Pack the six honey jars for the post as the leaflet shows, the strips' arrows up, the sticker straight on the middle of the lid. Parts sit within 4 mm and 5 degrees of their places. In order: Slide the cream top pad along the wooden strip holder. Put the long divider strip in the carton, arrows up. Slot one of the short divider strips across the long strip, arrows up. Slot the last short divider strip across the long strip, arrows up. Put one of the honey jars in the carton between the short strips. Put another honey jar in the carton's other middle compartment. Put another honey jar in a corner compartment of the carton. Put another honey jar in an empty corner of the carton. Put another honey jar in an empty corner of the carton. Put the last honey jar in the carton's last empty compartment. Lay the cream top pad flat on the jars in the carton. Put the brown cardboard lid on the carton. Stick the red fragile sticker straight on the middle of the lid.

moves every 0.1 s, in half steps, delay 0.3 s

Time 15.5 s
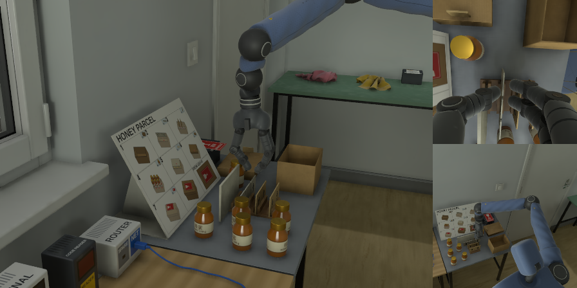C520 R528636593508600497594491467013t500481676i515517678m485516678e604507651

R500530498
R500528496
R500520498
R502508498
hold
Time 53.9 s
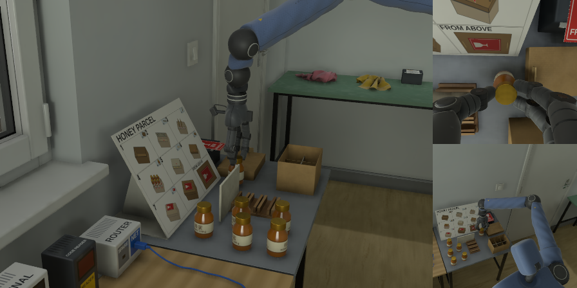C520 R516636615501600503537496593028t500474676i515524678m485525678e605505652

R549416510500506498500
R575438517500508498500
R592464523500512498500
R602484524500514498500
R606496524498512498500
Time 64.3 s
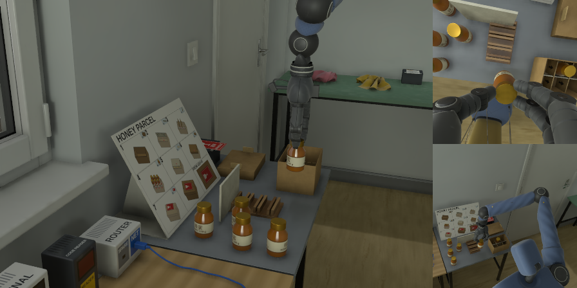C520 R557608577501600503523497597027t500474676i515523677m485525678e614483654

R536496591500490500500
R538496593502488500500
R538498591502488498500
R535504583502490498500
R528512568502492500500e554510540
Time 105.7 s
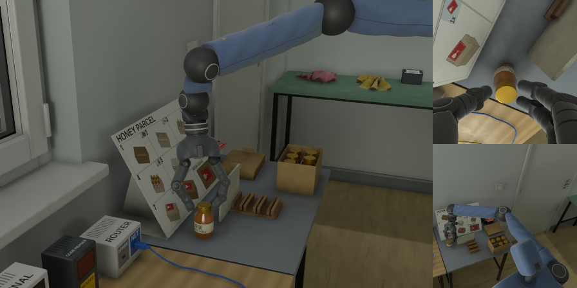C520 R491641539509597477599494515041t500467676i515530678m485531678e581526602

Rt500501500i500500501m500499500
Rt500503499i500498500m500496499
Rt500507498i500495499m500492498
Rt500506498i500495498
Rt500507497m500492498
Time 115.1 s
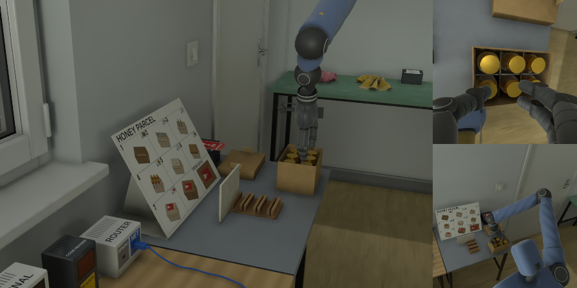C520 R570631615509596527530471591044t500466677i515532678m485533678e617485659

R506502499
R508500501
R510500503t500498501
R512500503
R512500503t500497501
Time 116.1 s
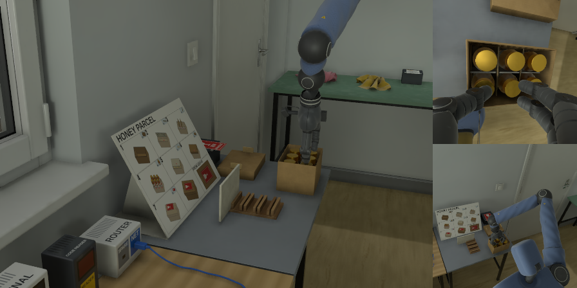C520 R573633616509596527530471591044t500467676i515532678m485533678e618487661

R508500503
R506490501
R504480502
R504476517t500501500
R508482533
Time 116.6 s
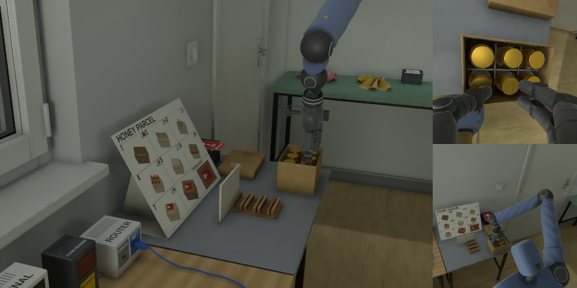C520 R575633617509596527530471591045t500465677i515532678m485533678e619487662

R513490558
R515496576e547496544
R515498578
R512498568e545518545
R509504543e530528536
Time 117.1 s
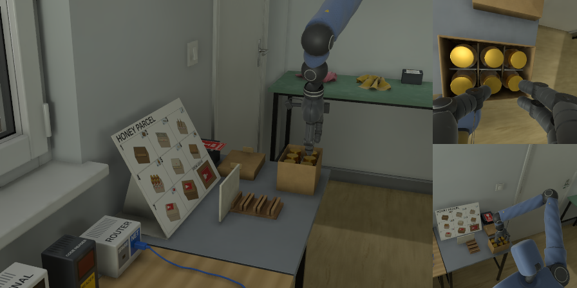C520 R577630628509596528530471591045t500465677i515532678m485533678e626485668

R506514521
R502516504
R502514498
R504508498
R506502501
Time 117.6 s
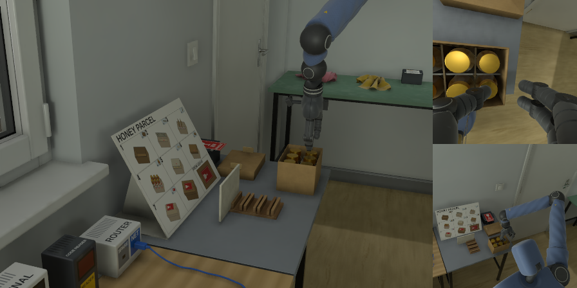C520 R579632641509596527530471591045t500465677i515532678m485533678e635487677

R508502503t500499500
R509502505
R509502505
R511500505
R511500505t500498501
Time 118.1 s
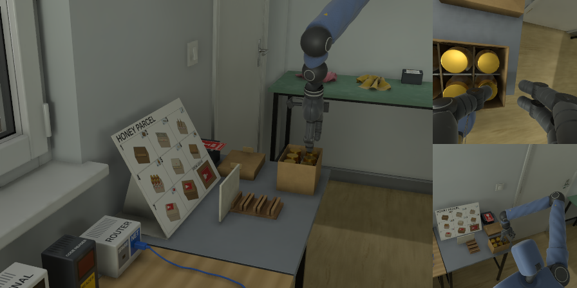C520 R580634642509596527530471591043t500467676i515532678m485533678e636489678

R511500505
R509500505
R510500503t500498501
R508502503
R506498503t500497501
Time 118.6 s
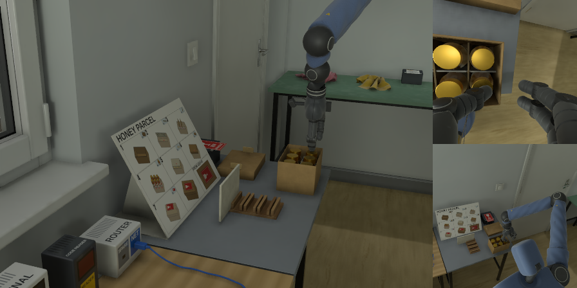C520 R582634644509596527530471591043t500467676i515532678m485533678e638489680

R506488501
R505478494
R502472480498504504500t500501500
R502474462491508511500
R503474442486512517500t500502499
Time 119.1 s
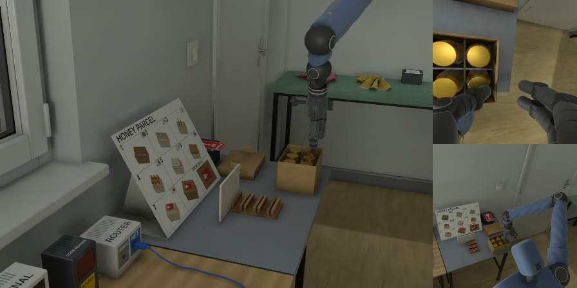C520 R584632645509596527530471591046t500464677i515532678m485533678e640488681

R505474426482516520500e539502527
R505476422479516522500e541506527
R504478428481516522500e541512529
R504484444486512517500e530514522
R504490464491508509500
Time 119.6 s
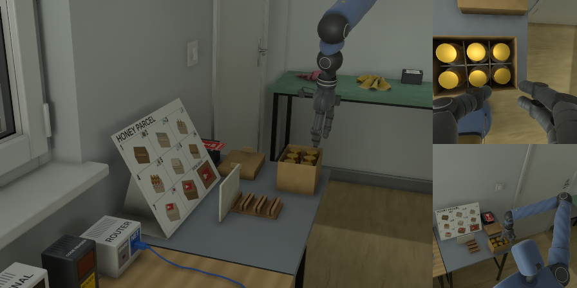C520 R584626631498599516542486590044t500466676i515532678m485533678e647486684

R500494482493504505500
hold
hold
hold
hold
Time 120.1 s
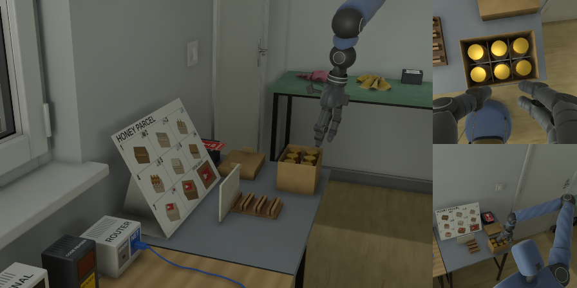C520 R584623620488599507550500587044t500466676i515532678m485533678e653487688

R493498493498504498500t500508500i500492500m500491500
R482498486496510498500t500512500i500489500m500488500
R465498474492518497500t500511500i500489500m500488500
R450498464488526497500t500503499i500498499m500497499
R440498459487530494500t500502500i500498500m500497500
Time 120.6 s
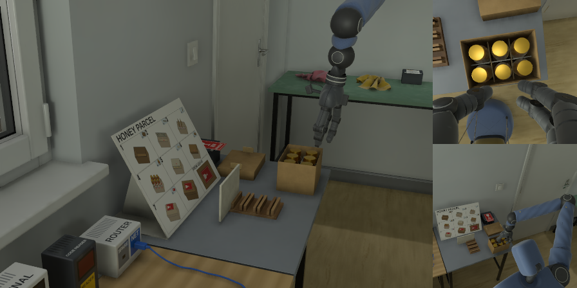C520 R583623619489599506552501585036t500470676i515529678m485529678e653488688

R438498459487532494500t500503499i500498500m500497499e456518477
R437496456486534496500t500508498i500494499m500493498e462514480
R437498454484534496500t500499500i500501500m500499500
R437496456484534496500t500503499i500497499m500497499
R436498458484534496500t500497502i500502501m500503501
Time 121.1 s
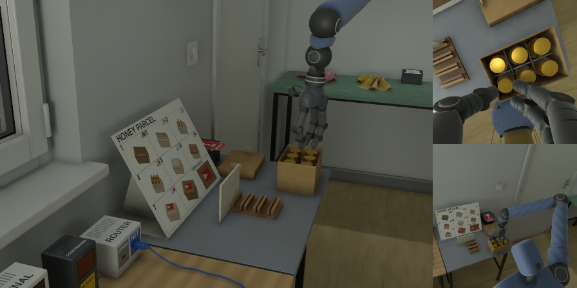C520 R568623610494600497573506568019t500479676i515521678m485520678e642491683

R436498458484534496500t500502500i500498500m500499500
R439498457486532496500t500504499i500496499m500497499
R437498454486532496500t500499501i500500501m500501501
R437498454484534496500t500497501i500501501e470536482
R439498457484534496500e472536483
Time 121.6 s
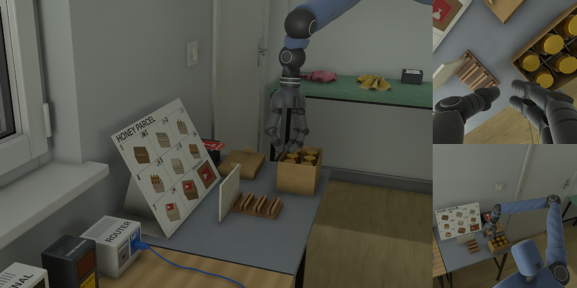C520 R550623598496599484591510539015t500481676i515519677m485518677e632498678

R439498457484534496500e474534483
R439498457484534496500e474540483
R439498457486534496500e474546483
R437498456486534496500e472544479
R439500457484534496500e476542481
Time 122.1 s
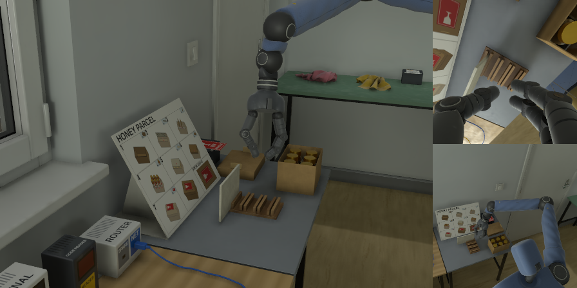C520 R532623586494596471599508507017t500479676i515519678m485519678e623506672

R442498459484532496500
R448498462488528499500
R463498472492520499500
R478498481494512499500
R491496491496506502500
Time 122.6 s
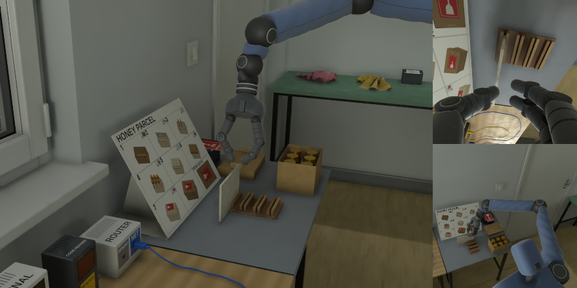C520 R514623575489591461597501475017t500479676i515519678m485519678e615517666

hold
R502498498
hold
hold
hold
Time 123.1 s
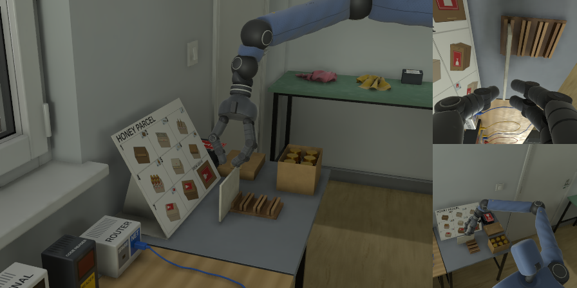C520 R510623572486590458594500467017t500479676i515519678m485519678e613521664

R502508498
R504518500
R504526502
R502528500
R502530498
R502530496502500500500
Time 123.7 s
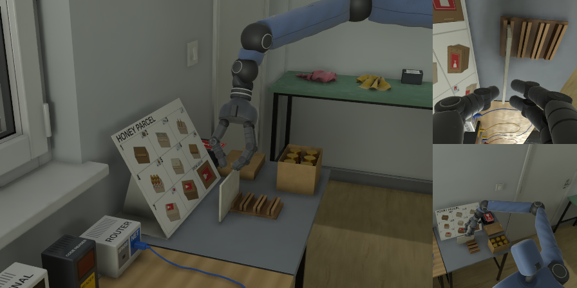C520 R510626572486590458594500467017t500479676i515519678m485519678e613523664

R502526496
R500518498
R500508500
hold
R502498498t500504500i500496500m500495500
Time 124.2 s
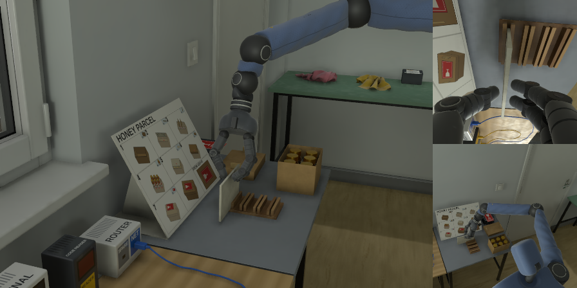C520 R510634572486590459594500467017t500479676i515519678m485519678e613527664

Rt500505500i500495500
Ri500495500m500494500
Rt500505500i500495500m500494500
Rt500505500i500495500m500494500
Rt500505500i500495500m500494500
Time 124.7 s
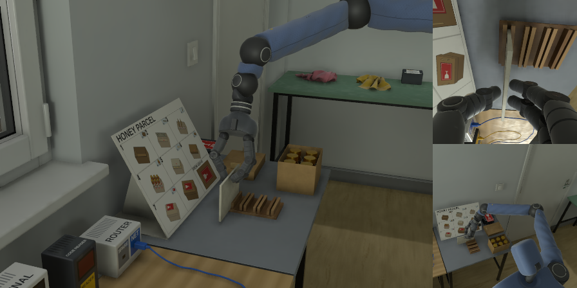C520 R510635573485590459594500467010t500483676i515516678m485515678e613528664

Rt500499500i500498500m500499500
Rt500506497i500496498m500495497
Rt500512494i500492496m500491495
Rt500517492i500489494m500488494
Ri500489495
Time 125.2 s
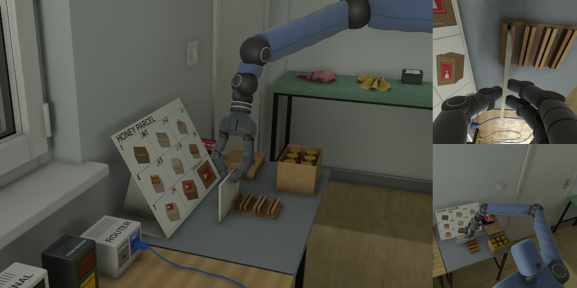C520 R510635573485590459594500467004t500485677i515512679m485511679e613528664

Rt500515493
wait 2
R500484498
R500466498
R504440498
R510420501502500504500e515452514
R525418509503500510500
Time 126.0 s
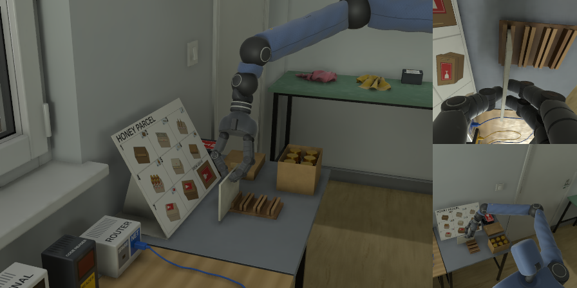C520 R510634573486590459594500467001t500487676i515511677m485510678e613528664

R542430521506500519500
R557454533509500527500
R570482538510498531500
R576498541510498533500
R576504541512500534500
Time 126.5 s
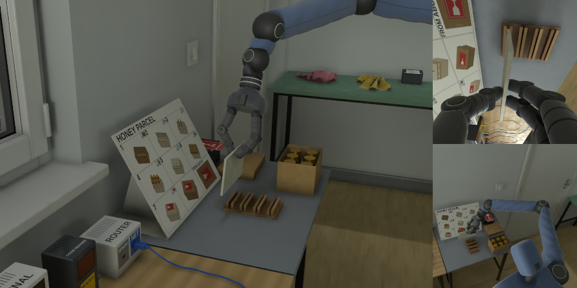C520 R515616576478589461594509467001t500487676i515511678m485510678e621517672

R576508539512500534500e603522568
R576508539512498536500
R578508541512498536500
R576508541510500535500
R576510541510500535500
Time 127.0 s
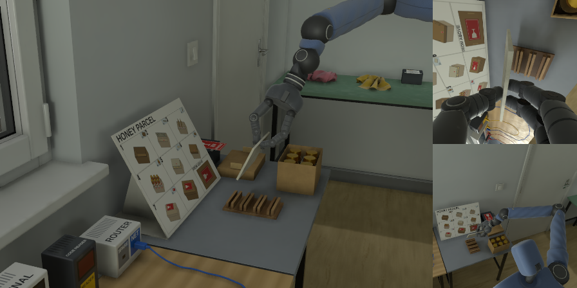C520 R535615587450582471586542470001t500487676i515511678m485510678e647519692

R576510539512498536500e642568543
R572510539512498534500e647568537
R568510536510498533500e648572525
R568512536508498533500e645570515
R566510536508498533500e638566506
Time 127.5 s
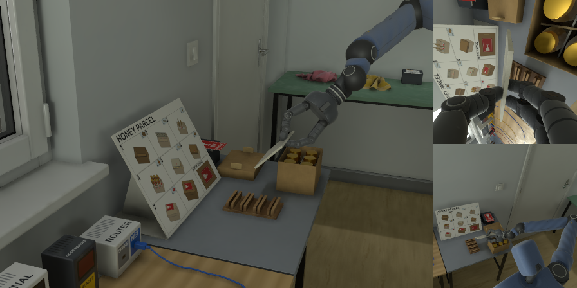C520 R555617600425563479567571477001t500487676i515511678m485510678e681534706

R564510536510498533500e623560498
R562510537510498533500e608550492
R562512537510500535500e588542490
R559518533508500533500
R551524528509500529500
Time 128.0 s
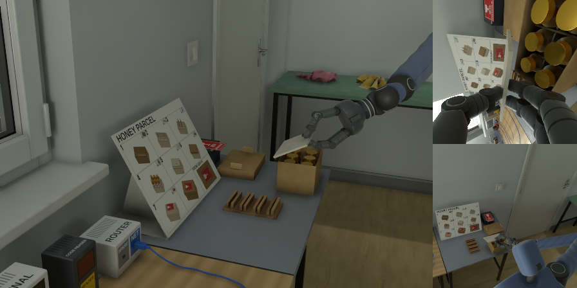C520 R574619610410541484543589486001t500487676i515511678m485510678e716550709

R532528518506500519500
R513524508503500510500
R502514498
hold
hold
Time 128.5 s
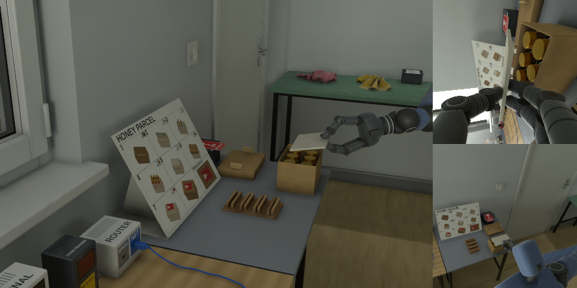C520 R588624620403519486520598494000t500487676i515511678m485510678e733558707

hold
R508508497504500500500
R514518498510500501500
R516526498512500501500
R516530498512500501500
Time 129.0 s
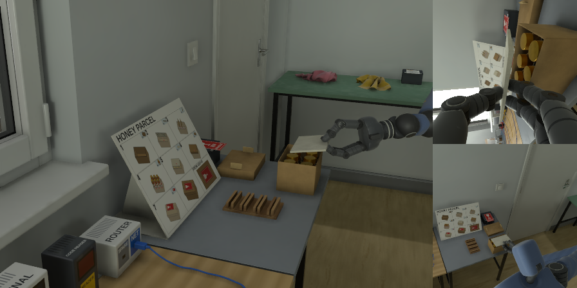C520 R588626620402517486518598494000t500487676i515511678m485510678e732560706

R510528497508500503500
R503522494504500504500
R497512494502500504500
R493504493
R493502495498500502500
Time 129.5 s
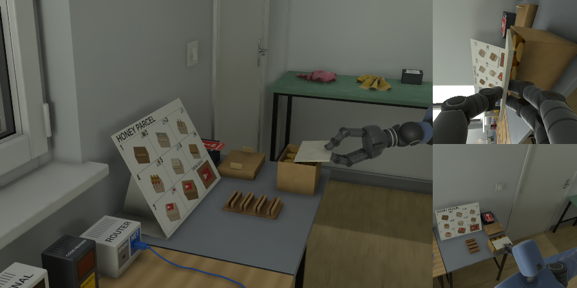C520 R592633620402517488517598503000t500487676i515511678m485510678e732564705

R496504498494500501500
R500504498494500503500
R502504498494502503500t500511496i500492497m500491497
Rt500504499i500497499m500497499e494502499
Rt500499500i500501500m500501500
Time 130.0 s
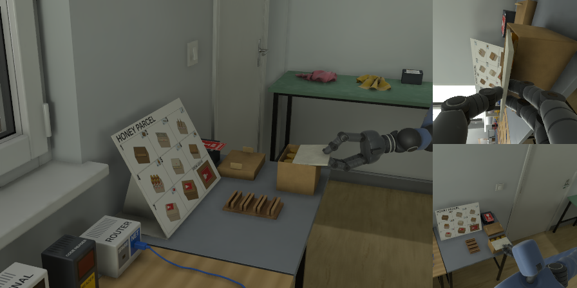C520 R590636619402515488515599501000t500487676i515511678m485510678e730568705

Rt500498500i500502500m500502500
Rt500497499i500503499m500503499
Rt500496499i500504499m500504499
Rt500493500i500506500m500507500
Rt500495501i500506501
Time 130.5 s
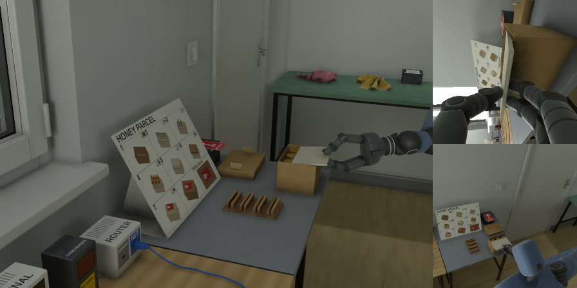C520 R590637619402513488513599498004t500485676i515513678m485512678e729569704

hold
Rm500502500
hold
hold
hold
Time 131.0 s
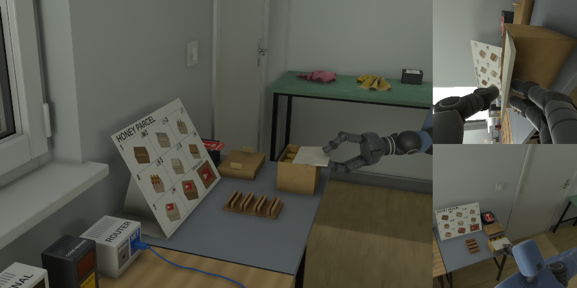C520 R590637619402513488513599498018t500479677i515520678m485519678e729569704

hold
R513496493
R523496489
R528498487501498494500
R523498489501498488500
R517496490504500482500
R511492489507498475500
R499484488505498470500
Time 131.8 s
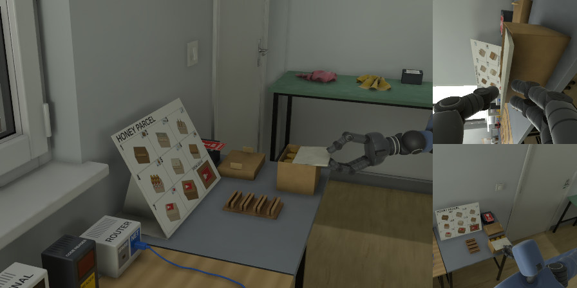C520 R594637618402515488515599498019t500478677i515520678m485520678e731568704

R493478487506498466500
R490474485508498467500
R492474485508498469500
R491478489505498472500e479446512
R491482495504498480500
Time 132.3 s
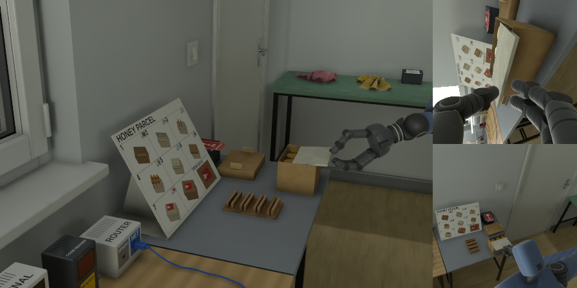C520 R596635615408538488538592503019t500479677i515520678m485520678e734557707

R484488500503498488500
R475494505
R469496506
R469496506
R473496507
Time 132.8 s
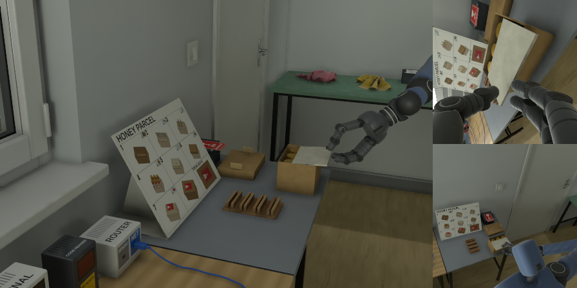C520 R593631613418557489556582508019t500479677i515520678m485520678e728547709

R477496503
R482496502
R486496502
R494490501
R500482498e508486503
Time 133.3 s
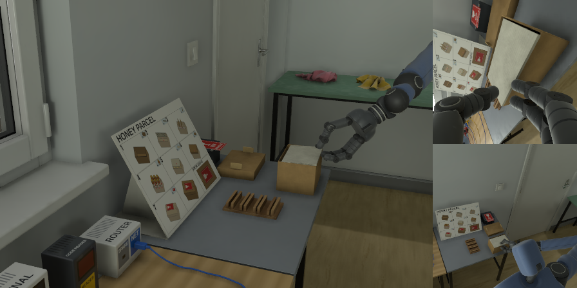C520 R585631616419557489557582508019t500479677i515520678m485520678e723546710

R504470496e512480503
R505458494e512478501
R505462494e512480501
R504474496
R502486498
